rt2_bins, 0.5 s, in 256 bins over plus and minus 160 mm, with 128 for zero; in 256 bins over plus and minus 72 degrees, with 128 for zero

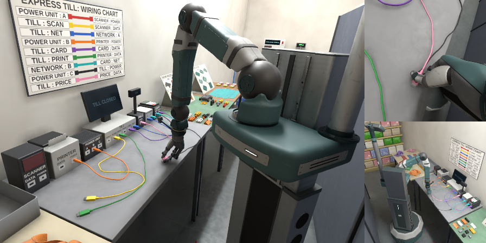R 163 -352 813, 57 18 -80, -73 -34 -59, 0, tips 51 45 116, 20 42 118, 5 37 70. Base. Camera 529 449 1343, -44 -83 -36, -89 45 5

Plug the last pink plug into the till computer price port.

0 128 129 126 128 128 128 255 129 128 128 128 128 128 128 128 128 128 128 128
